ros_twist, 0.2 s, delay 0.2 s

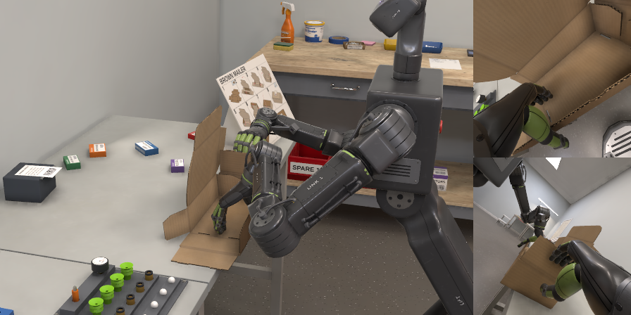R 436 -157 953, 2 70 -72, 1 72 70, 52, tips 15 13 124, 21 80 125, 3 81 125, -12 81 122, -27 83 109. L 397 95 876, -18 4 -98, -98 2 18, 88, tips 16 7 124, 20 -96 126, 4 -97 125, -12 -94 122, -27 -95 107. Base. Camera -28 1659 1704, 25 -90 -36, -96 -27 1

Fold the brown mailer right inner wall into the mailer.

right_twist: {linear: {x: -0.001, y: 0.049, z: -0.019}, angular: {x: 0.10, y: 0.01, z: -0.01}}
right_gripper: {position: 0.052}
right_thumb: {thumb_x: 0.000, thumb_y: 0.000, thumb_z: 0.000}
right_index: {index_x: 0.000, index_y: 0.000, index_z: 0.000}
right_middle: {middle_x: 0.000, middle_y: 0.000, middle_z: 0.000}
right_ring: {ring_x: 0.000, ring_y: 0.000, ring_z: 0.000}
right_little: {little_x: 0.000, little_y: 0.000, little_z: 0.000}
left_twist: {linear: {x: 0.000, y: 0.000, z: 0.000}, angular: {x: 0.00, y: 0.00, z: 0.00}}
left_gripper: {position: 0.088}
left_thumb: {thumb_x: 0.000, thumb_y: 0.000, thumb_z: 0.000}
left_index: {index_x: 0.000, index_y: 0.000, index_z: 0.000}
left_middle: {middle_x: 0.000, middle_y: 0.000, middle_z: 0.000}
left_ring: {ring_x: 0.000, ring_y: 0.000, ring_z: 0.000}
left_little: {little_x: 0.000, little_y: 0.000, little_z: 0.000}
cmd_vel: {linear: {x: 0.000, y: 0.000}, angular: {z: 0.00}}
